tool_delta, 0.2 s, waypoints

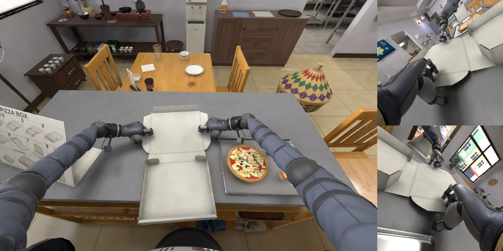R 91 652 475, -40 91 8, -89 -41 19, 29, tips 16 16 107, 16 77 108, 6 44 74, -10 40 66, -21 39 59. L -217 653 453, 39 91 14, -85 41 -32, 29, tips 16 -16 107, 16 -78 108, 6 -44 74, -10 -40 66, -21 -39 60. Base. Camera 679, 0 77 64, 100 0 0

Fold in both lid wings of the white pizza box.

R501500515500500500499t500500500i500500500m499500500r500500500l501500500 L501501515499500500501t500500500i500500500m500500500r500500500l500500500 B500500500
